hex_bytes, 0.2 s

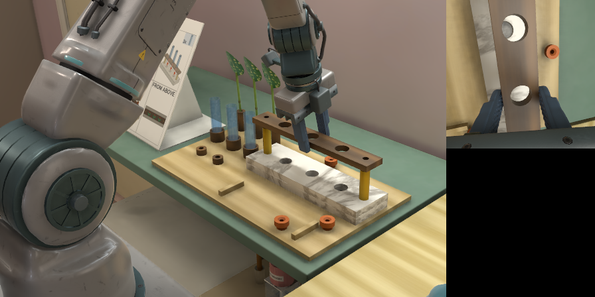R 135 505 1014, 17 97 15, 75 -23 61, 43. Camera 624, -3 45 89, 100 7 0

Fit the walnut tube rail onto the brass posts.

8017EE858800800800B2D
